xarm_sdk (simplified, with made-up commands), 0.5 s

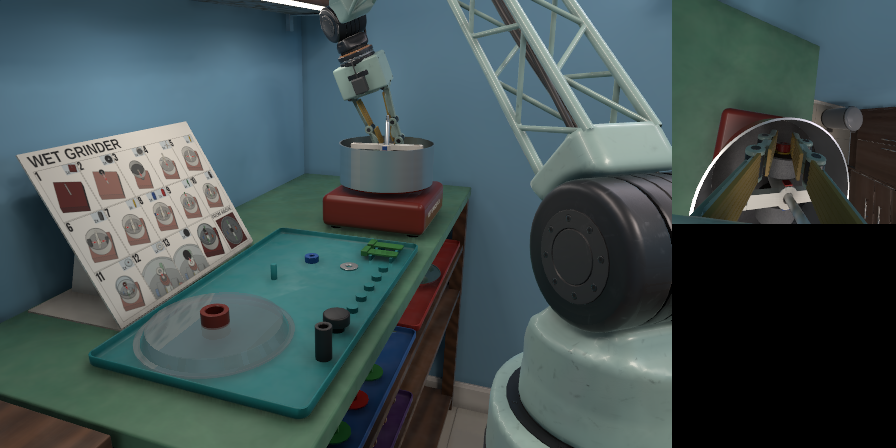R 487 -776 167, -33 -18 -93, -94 -1 34, 26. Base. Camera 118 536 408, 35 -88 -31, -93 -37 0
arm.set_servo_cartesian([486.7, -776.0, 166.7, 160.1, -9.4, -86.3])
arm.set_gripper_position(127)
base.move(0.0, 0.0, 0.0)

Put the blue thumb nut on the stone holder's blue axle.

arm.set_servo_cartesian([486.8, -776.1, 168.0, 159.5, -9.2, -86.7])
arm.set_gripper_position(199)
base.move(-0.1, -0.1, 0.0)
